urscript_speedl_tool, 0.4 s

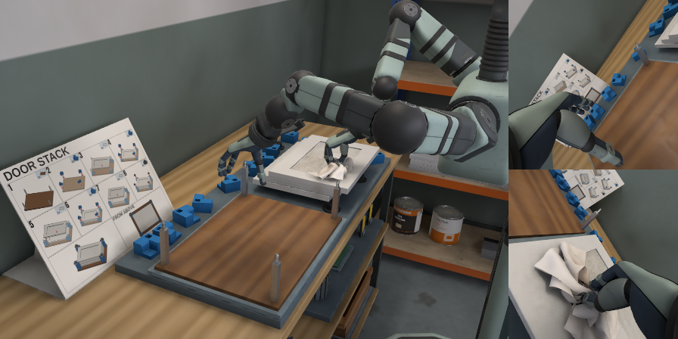R 256 605 1409, -1 100 0, -98 -1 22, 1, tips 13 29 105, 18 42 105, 4 43 106, -11 38 102. L -7 497 1085, 0 100 0, 83 0 -55, 81, tips 13 10 103, 18 -89 104, 3 -89 105, -11 -90 102. Base. Camera 716, 1 41 91, 100 -3 0

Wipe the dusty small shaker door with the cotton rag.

speedl(in_tool([0.063, 0.059, -0.002, 0.00, 0.00, 0.00]), a=5) # right
rq_move(255) # right
set_thumb([0.000, 0.000, 0.000]) # right
set_index([0.000, 0.000, 0.000]) # right
set_middle([0.000, 0.000, 0.000]) # right
set_ring([0.000, 0.000, 0.000]) # right
speedl(in_tool([-0.001, 0.001, 0.000, 0.00, 0.00, 0.00]), a=5) # left
rq_move(0) # left
set_thumb([0.000, 0.000, 0.000]) # left
set_index([0.000, 0.000, 0.000]) # left
set_middle([0.000, 0.000, 0.000]) # left
set_ring([0.000, 0.000, 0.000]) # left
set_base([0.000, 0.000, 0.000])
